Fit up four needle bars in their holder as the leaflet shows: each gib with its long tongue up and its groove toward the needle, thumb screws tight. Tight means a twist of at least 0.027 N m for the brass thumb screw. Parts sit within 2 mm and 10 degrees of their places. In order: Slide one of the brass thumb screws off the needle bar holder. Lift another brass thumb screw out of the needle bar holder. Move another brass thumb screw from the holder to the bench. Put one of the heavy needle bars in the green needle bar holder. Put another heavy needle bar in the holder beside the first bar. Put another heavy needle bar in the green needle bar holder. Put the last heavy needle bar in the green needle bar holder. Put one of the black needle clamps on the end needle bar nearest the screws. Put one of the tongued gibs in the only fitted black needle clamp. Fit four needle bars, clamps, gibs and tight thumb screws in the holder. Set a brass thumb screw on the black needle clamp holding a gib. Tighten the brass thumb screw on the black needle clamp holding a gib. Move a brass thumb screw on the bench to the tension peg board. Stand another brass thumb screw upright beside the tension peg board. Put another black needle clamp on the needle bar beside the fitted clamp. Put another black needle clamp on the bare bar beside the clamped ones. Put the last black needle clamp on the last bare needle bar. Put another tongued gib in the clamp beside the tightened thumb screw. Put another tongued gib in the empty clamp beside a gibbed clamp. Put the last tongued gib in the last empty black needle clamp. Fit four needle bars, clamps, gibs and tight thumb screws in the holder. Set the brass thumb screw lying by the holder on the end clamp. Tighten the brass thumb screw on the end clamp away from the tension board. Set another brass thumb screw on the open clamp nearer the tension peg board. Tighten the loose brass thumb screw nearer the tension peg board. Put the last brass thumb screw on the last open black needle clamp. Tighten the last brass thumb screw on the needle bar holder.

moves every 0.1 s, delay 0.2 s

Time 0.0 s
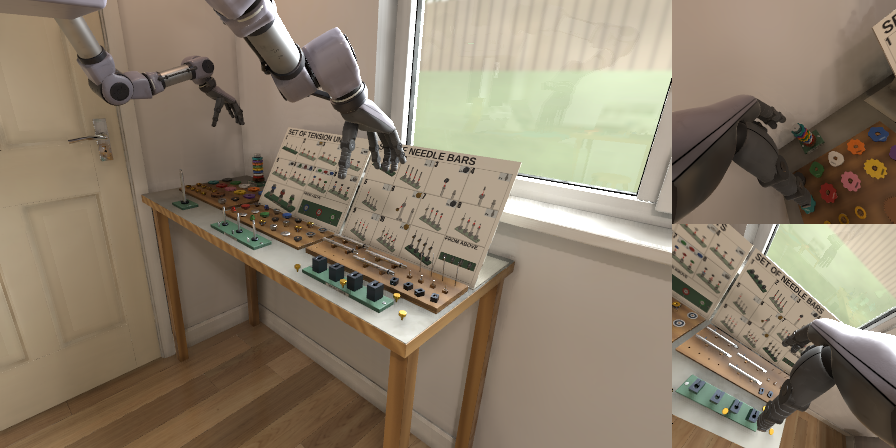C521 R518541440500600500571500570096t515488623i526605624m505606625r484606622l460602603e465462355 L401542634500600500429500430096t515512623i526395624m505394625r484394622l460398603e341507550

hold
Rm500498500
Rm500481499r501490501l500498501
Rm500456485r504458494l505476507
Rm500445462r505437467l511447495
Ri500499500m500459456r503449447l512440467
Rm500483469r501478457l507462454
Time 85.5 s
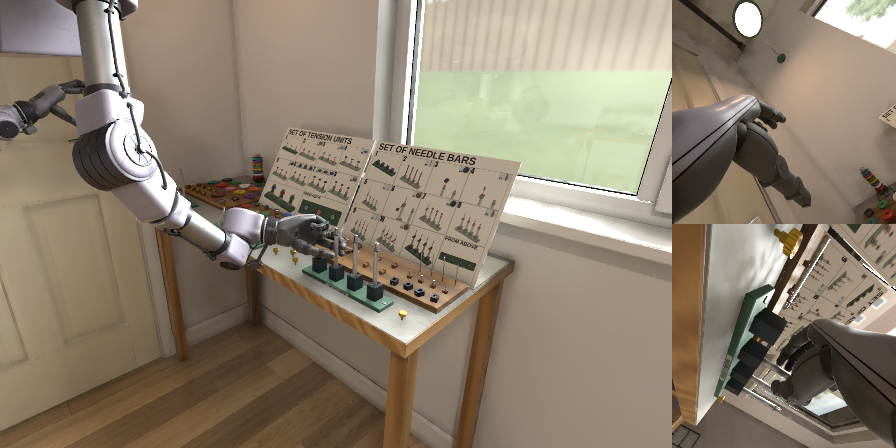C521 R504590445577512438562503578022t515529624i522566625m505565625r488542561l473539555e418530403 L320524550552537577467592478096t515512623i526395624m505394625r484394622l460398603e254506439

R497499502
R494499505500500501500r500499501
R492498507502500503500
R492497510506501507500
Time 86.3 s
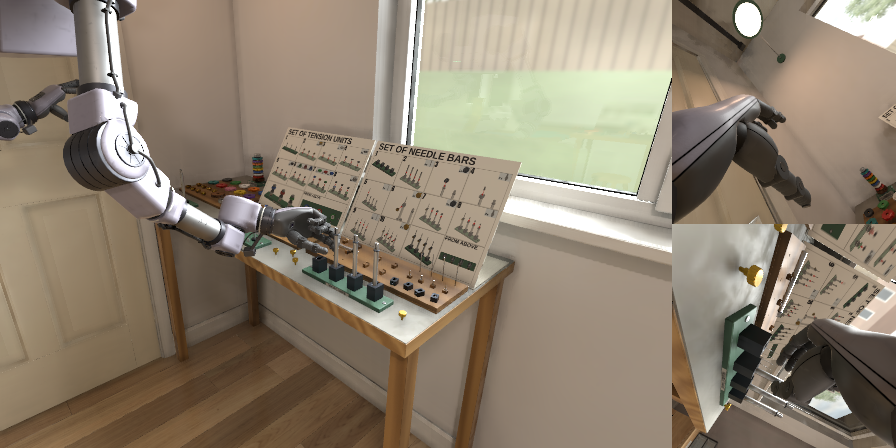C521 R500589450574529439563503578022t515528624i522566625m505566625r489540566l473537560e415530402 L320524550552537577467592478096t515512623i526395624m505394625r484394622l460398603e254506439

R510496530525503527500
R511498532525503527500
R512499534525503527500
R512501533525503528500
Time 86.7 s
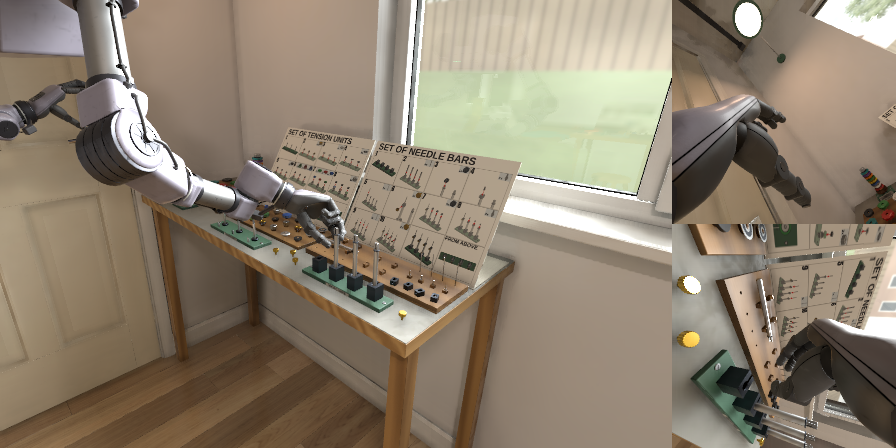C521 R503589461553571454565500576022t515528624i522566625m505566625r489540566l473537560e423526399 L320524550552537577467592478096t515512623i526395624m505394625r484394622l460398603e254506439

R511503531525503528500
R510505526523503527500
R509506520521503524500
R507506513517502519500
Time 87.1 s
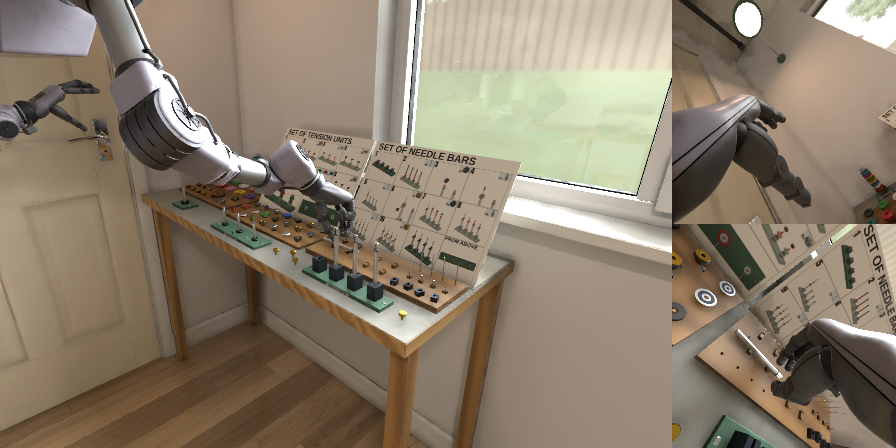C521 R507591476519597483569499573023t515528624i522566625m505566625r489540566l473537560e439520399 L320524550552537577467592478096t515512623i526395624m505394625r484394622l460398603e254506439

R504505507512502513500
R502504503507501507500
hold
hold
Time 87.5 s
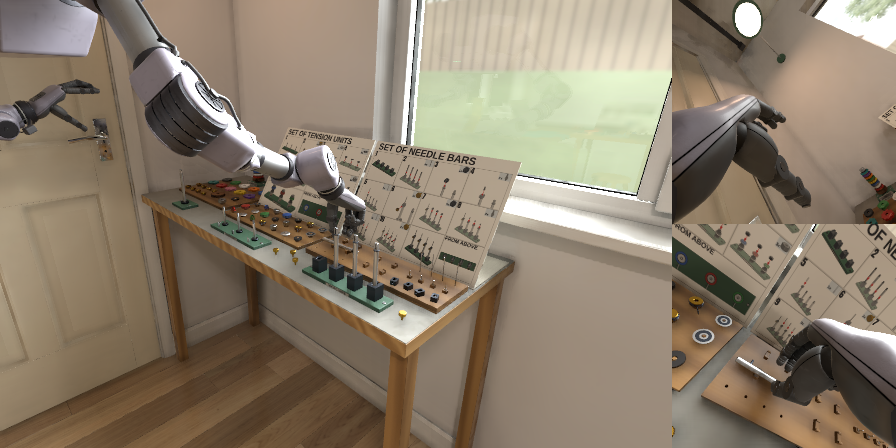C521 R508593482495600505571500571023t515528624i522566625m505566625r489540566l473537560e449514401 L320524550552537577467592478096t515512623i526395624m505394625r484394622l460398603e254506439

hold
hold
hold
R499501500
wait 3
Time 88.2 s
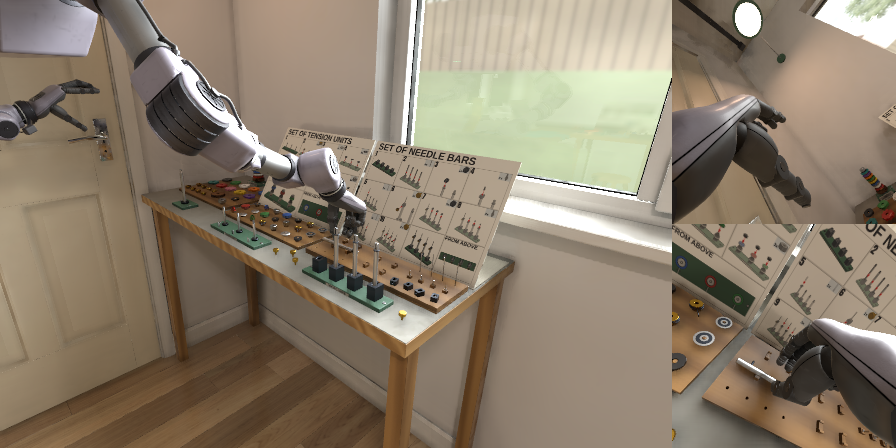C521 R508593482494600506571500571023t515528624i522566625m505566625r489540566l473537560e449514401 L320524550552537577467592478096t515512623i526395624m505394625r484394622l460398603e254506439

R500502500
R500505500
R500509500
R500511500
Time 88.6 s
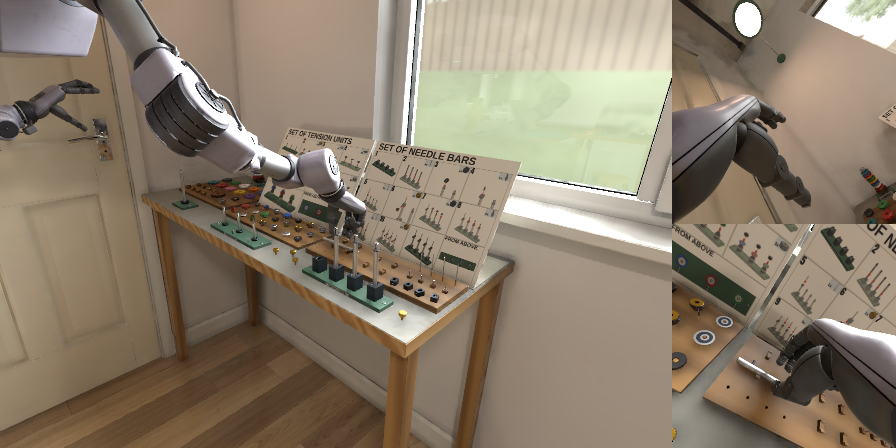C521 R508594482494600506571500571023t515528624i522566625m505566625r489540566l473537560e449515401 L320524550552537577467592478096t515512623i526395624m505394625r484394622l460398603e254506439

R499513500
R499513500
R500510500
R500506501
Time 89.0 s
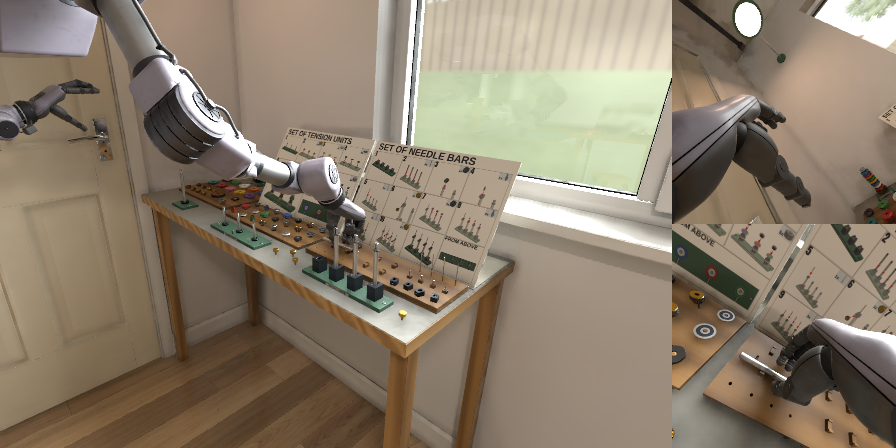C521 R508599482494600506571500571023t515528624i522566625m505566625r489540566l473537560e447518403 L320524550552537577467592478096t515512623i526395624m505394625r484394622l460398603e254506439

R500503500
hold
hold
hold
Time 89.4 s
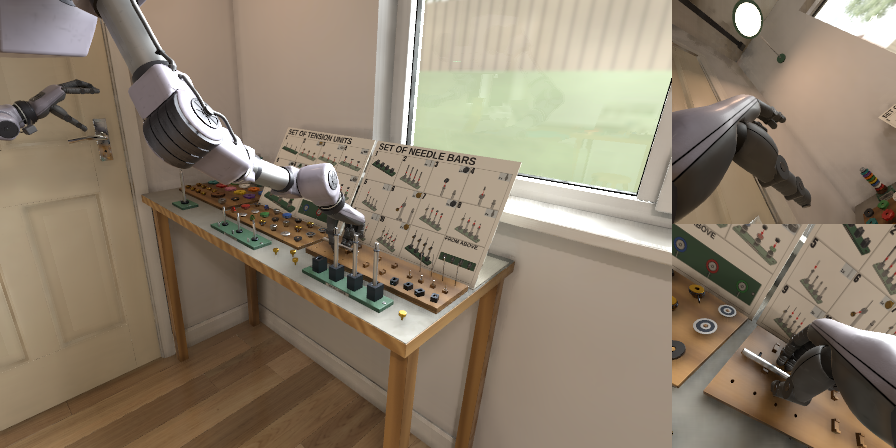C521 R508601482494600506571500571023t515528624i522566625m505566625r489540566l473537560e445520405 L320524550552537577467592478096t515512623i526395624m505394625r484394622l460398603e254506439

hold
Rt500503500i500498500m500498500
Rt500504500i500496500m500496500
Rt500504500
Rt500504500i500496500m500496500
Rt500504500i500496500m500496500
Rt500504500i500496500m500496500
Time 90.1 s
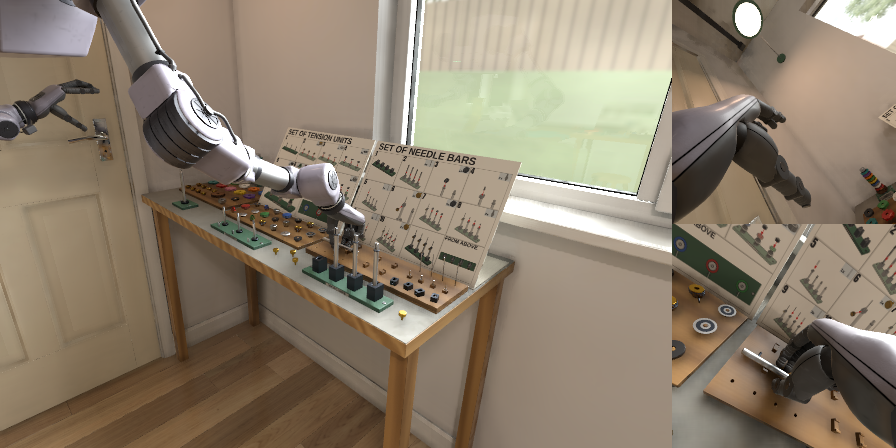C521 R508601482494600506571500571016t515532624i522563625m505562625r489540566l473537560e445520405 L320524550552537577467592478096t515512623i526395624m505394625r484394622l460398603e254506439

Rt500504500i500496500m500496500
Rt500502500i500499500m500499500
Rt501509497i500496499m500497498r500500498l500500498
Rt502516493i499493497m500493496r500500497
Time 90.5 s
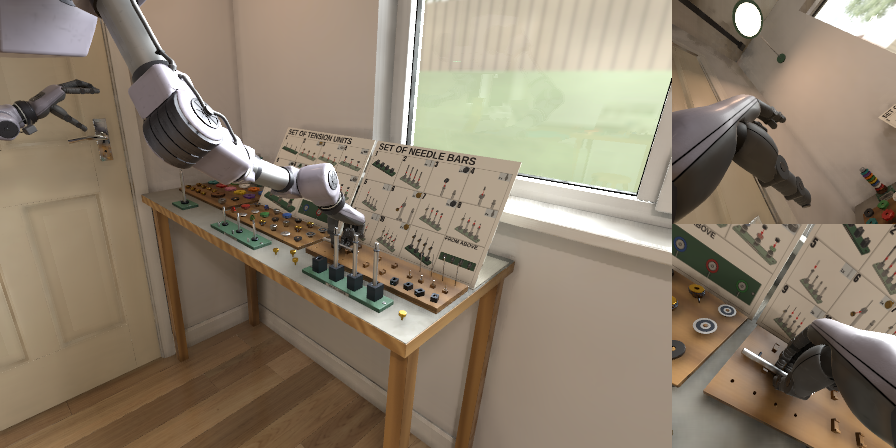C521 R508601482494600506571500571007t515536624i521558625m505558625r489540566l473537560e445520405 L320524550552537577467592478096t515512623i526395624m505394625r484394622l460398603e254506439

Rt502516494r500500497l500500497
Ri499492497m500492497r500500497
Rt502517494i499491497m500491497r500500497l500500498
Rr500500497l500500498
